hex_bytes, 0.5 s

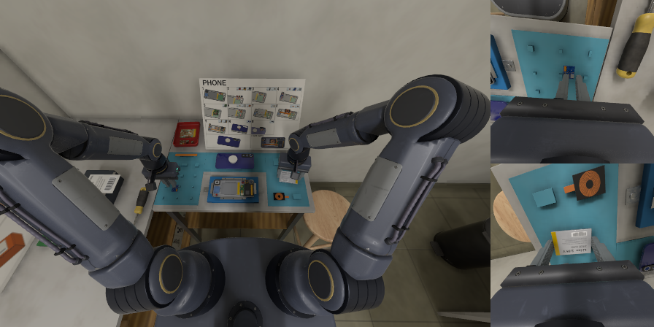R 180 660 383, 0 100 0, -99 0 16, 74. L -292 649 341, 0 100 0, -100 0 1, 13. Base. Head 0 56. Camera 1445, 0 83 56, 100 0 0

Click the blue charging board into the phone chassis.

8008008008008008006198088058EB80180481BE15800800800800800
